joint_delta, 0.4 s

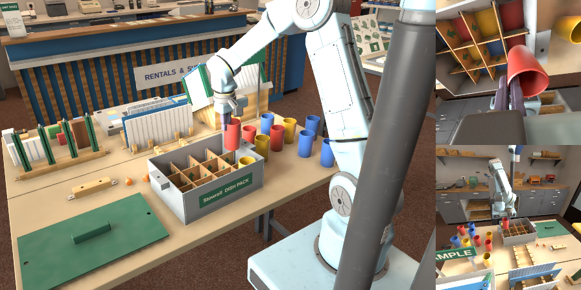R joints 13 26 24 105 -30 60 -2, 534 42 204, -1 -1 -100, 7 -100 1, 4. Torso joints 512. Base. Camera -241 535 661, 75 -44 -50, -53 -85 -3

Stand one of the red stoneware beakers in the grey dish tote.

R481556474537497392561496
